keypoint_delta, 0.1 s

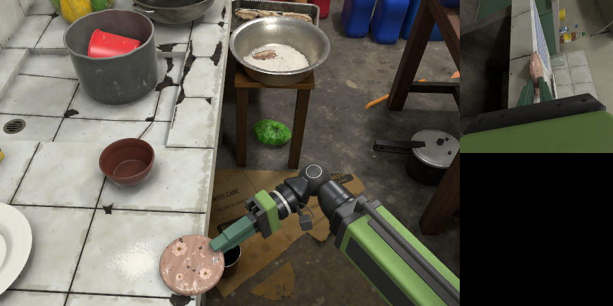R -35 804 462, -82 20 -53, -17 -98 -11, 14. Camera 817, -1 74 67, 100 1 0

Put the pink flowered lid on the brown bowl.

R500498500498486499503513501
